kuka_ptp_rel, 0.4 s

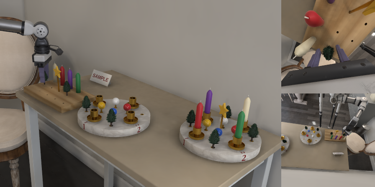R joints -77 97 96 116 86 81 16, 658 142 59, 1 -1 -100, -82 -58 0, 50. Torso joints 611. Base. Camera -251 -1058 575, 76 54 -37, 59 -80 5

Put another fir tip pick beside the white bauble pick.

PTP_REL {A1 0.06, A2 -0.10, A3 0.17, A4 -0.06, A5 0.11, A6 -0.07, A7 -0.02}
GRIP(10.1)
